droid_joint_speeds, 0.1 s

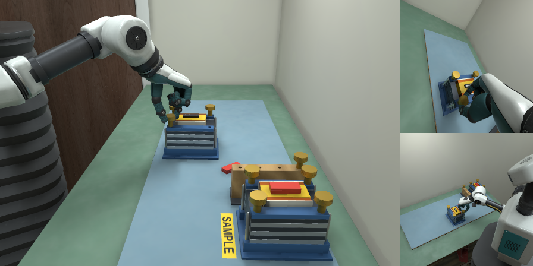R joints -10 28 121 29 -71 0, 395 -297 121, 1 0 -100, 97 26 1, 10, tips 15 29 124, 15 63 125, 7 45 70, -10 42 62, -21 40 56. Torso joints 449. Base. Camera 120 -961 398, 43 80 -41, 88 -47 -1

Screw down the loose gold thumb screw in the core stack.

[0.00, 0.00, 0.00, 0.00, 0.00, 0.00, 0.85, 0.002, -0.025, 0.007, 0.004, 0.023, 0.000, 0.000, 0.000, 0.000, 0.000, 0.000, 0.000, 0.000, 0.000, 0.000, 0.000, 0.000, 0.000, 0.00]
